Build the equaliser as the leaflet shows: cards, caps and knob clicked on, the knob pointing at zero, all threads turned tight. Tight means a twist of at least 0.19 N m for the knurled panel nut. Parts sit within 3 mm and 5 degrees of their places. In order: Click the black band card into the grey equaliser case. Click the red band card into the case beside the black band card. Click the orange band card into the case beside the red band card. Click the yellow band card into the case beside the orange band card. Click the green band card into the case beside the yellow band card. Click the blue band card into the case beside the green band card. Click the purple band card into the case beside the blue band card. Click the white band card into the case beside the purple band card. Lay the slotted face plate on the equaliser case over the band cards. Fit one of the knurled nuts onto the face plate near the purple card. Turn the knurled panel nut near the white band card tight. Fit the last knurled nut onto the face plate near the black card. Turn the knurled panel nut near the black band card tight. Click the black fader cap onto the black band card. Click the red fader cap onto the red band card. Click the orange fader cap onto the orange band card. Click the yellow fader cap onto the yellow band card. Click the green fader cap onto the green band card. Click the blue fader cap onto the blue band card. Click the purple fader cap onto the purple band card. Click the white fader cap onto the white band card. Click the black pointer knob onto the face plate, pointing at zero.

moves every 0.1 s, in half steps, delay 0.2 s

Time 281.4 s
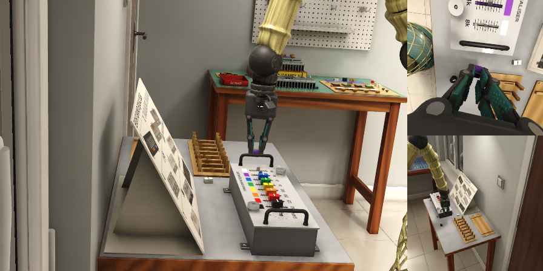C515 R542605606500600499401500512013e581437631

R510490431490586494500
R511494424489596494500
R510494422487598495500
R510496422486594498500
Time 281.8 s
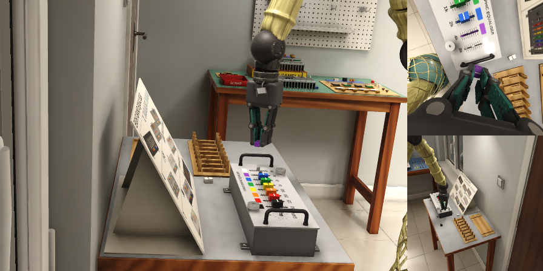C515 R543598595502600495418505557013e587433626

R508506437487582501500
R506516451490564502500
R504530471495538503500
R503536488498518501500
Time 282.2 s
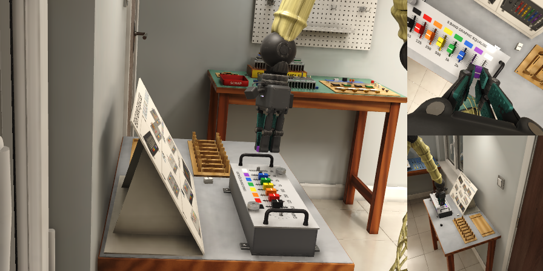C515 R545598579496599486474513596013e592433614

R502524495
hold
hold
hold
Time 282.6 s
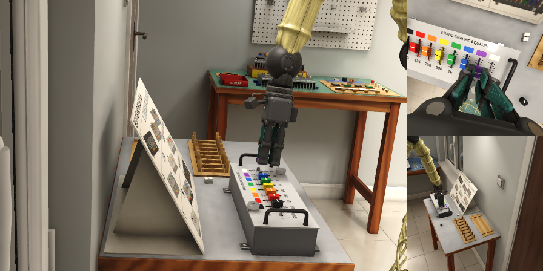C515 R546604574493599484492515599013e589436609

hold
hold
R501500502
hold
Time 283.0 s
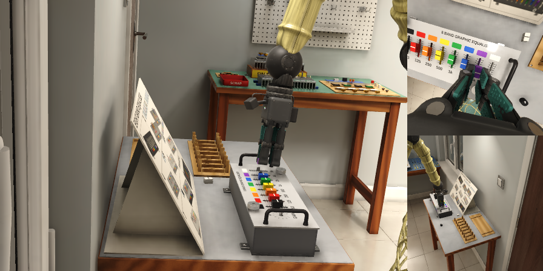C515 R546604574493598484492515598013e589436609

R501500502
hold
hold
hold
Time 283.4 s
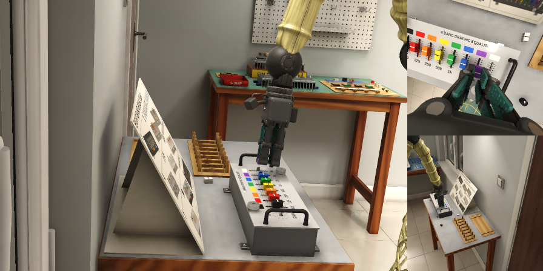C515 R546604575493598484492515598013e589437609

R502508499
R502516499498502501500
R500518500
R501516502
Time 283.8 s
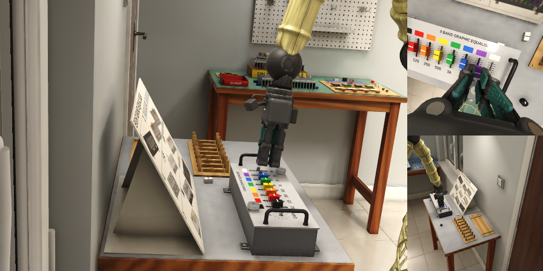C515 R546606575493598484492515598013e588437609

R502512499
R503506496
R502502495
R503504492
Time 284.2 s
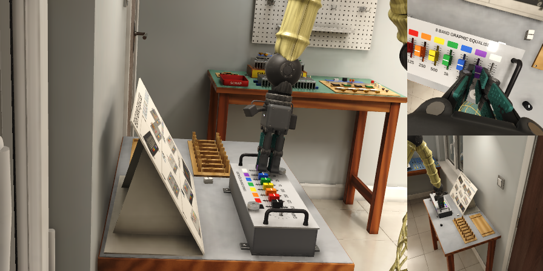C515 R546609575492598484492516598013e584439610

R502504490
R502504490
R496504491504500498500
R492506493509498496500
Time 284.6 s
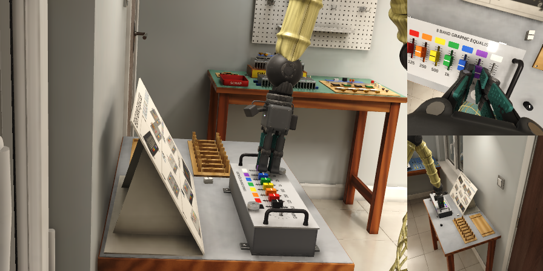C515 R546609574492598484493515599013e585440608

R495508494519498489500
R499512498527500487500e558528369
R501514497521500492500e541526403
R502514499507500497500e510516460
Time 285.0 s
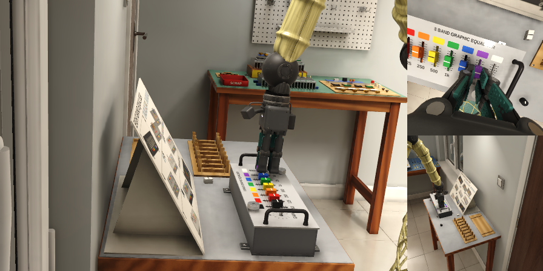C515 R545608573497600494492506600013e590440597

Re493510490
hold
hold
R503498501499500498500
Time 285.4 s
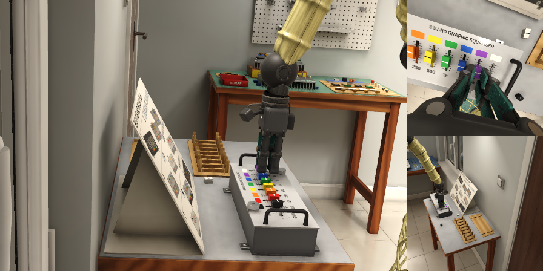C515 R545608573499600499492501600013e597443585

R502484504494500501500
R499470507484502508500
R502466510476502511500
R503484507480500509500
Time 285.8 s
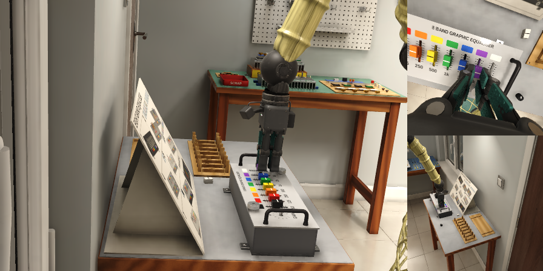C515 R545606573498600496493504600013e597441588

R502506504489498505500
R501510497496500502500
hold
hold
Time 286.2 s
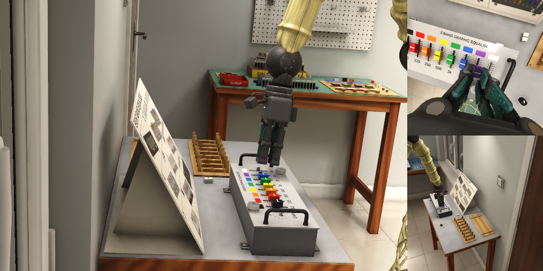C515 R546604575492598484492515598013e590436608

hold
hold
R500502500
hold
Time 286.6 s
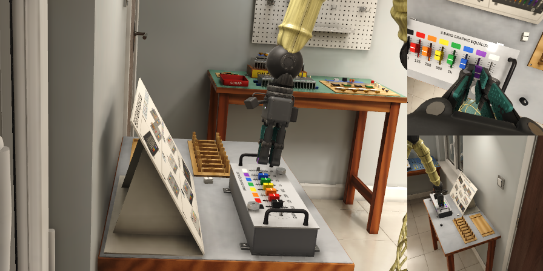C515 R546604575492598484493516599013e589436608

hold
R500508500
R502516499
R502518499
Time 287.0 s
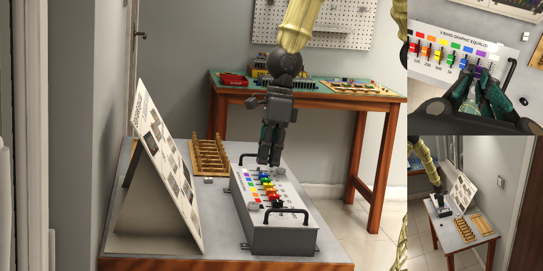C515 R546604575492598484493516599013e589436608

R502516499500498500500
R502512499
R501508497
R502504495
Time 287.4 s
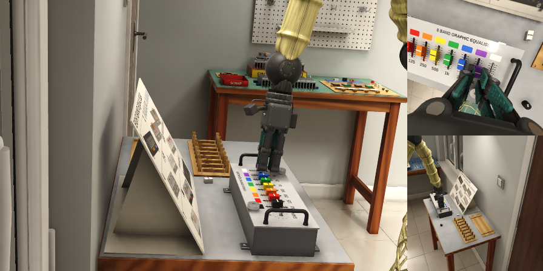C515 R546608575492598484492515598013e586439608

R503504492
R503504492
R502504490
R496504491503500496500
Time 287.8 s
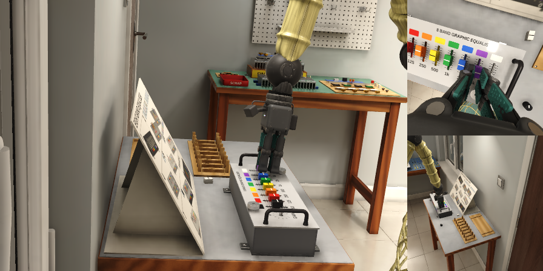C515 R546609574492598484492515599013e585439607

R492506493508500494500
R495508498518500491500
R502506499526500490500
R504504498519500493500
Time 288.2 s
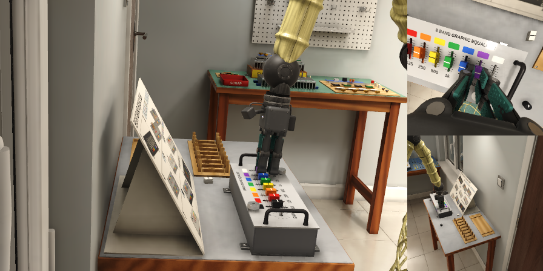C515 R545609573496599489492511599013e587440602

hold
hold
hold
R502502499502500499500
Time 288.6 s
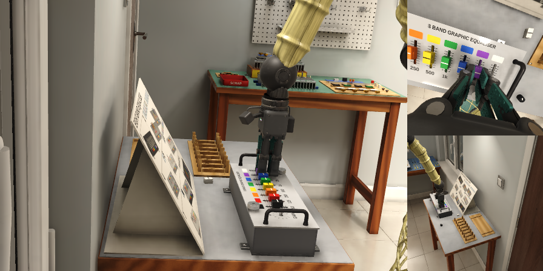C515 R545610573499600499492500600013e596443585

R502504499
R503510501
R503518501
R502526499
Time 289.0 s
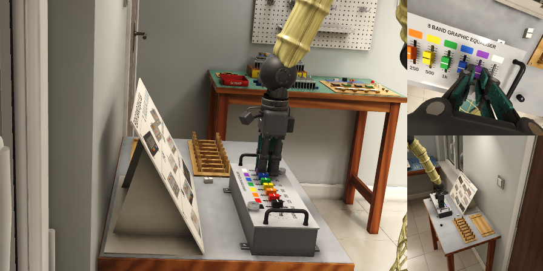C515 R545610573499600500492500600013e596444584

R502532499
hold
R503530501
hold
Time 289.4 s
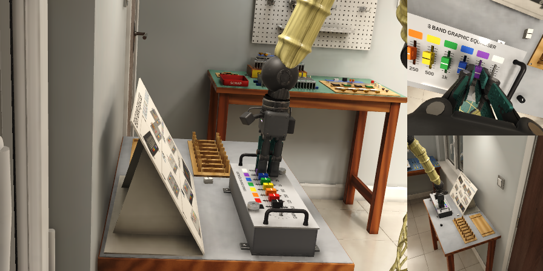C515 R545610573497600500492500600013e596444584

hold
R503520501
R503510501
R503502501
R503496501
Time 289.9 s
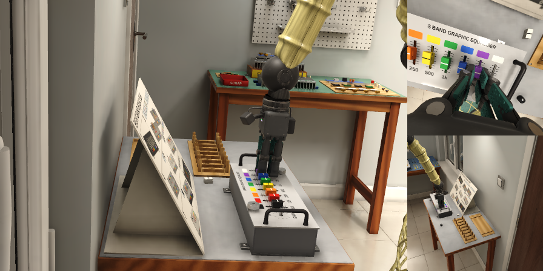C515 R545610573498600500492500600013e596444584

R503494501
hold
hold
R504494500500500500510
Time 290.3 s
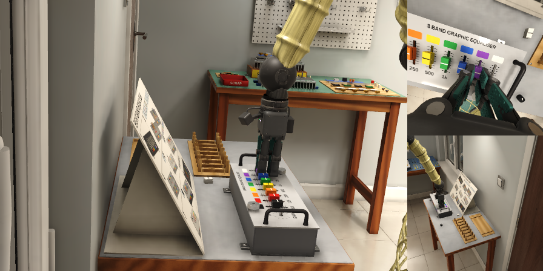C515 R545610573500600500492500600013e596444584

R504494500500500500507
hold
R500498500
hold
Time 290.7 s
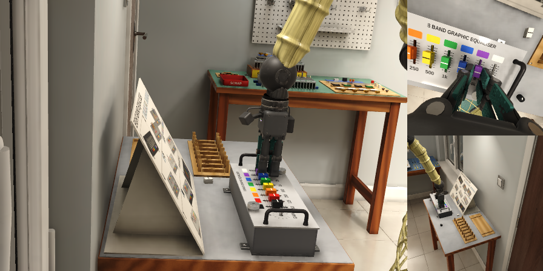C515 R546610573500600500492500600020e597443584

hold
hold
hold
R498476501
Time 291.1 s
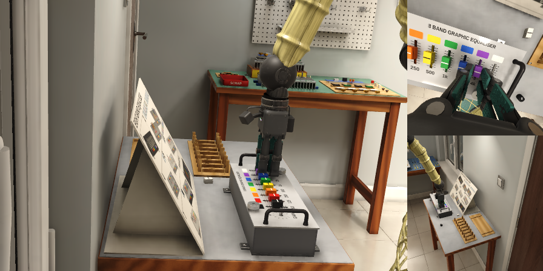C515 R545610573500600500492500600020e597443584

R492454506
R475442518500496500500
R457446531500494500518
R430474548500492500500
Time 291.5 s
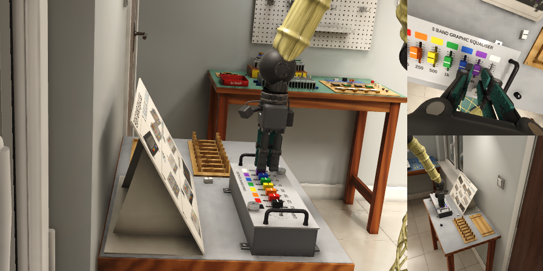C515 R544605573500600500492500600020e600440586

R409502560500488500500
R403520566500486500500
R406528564500486500500
R424546554500490500500
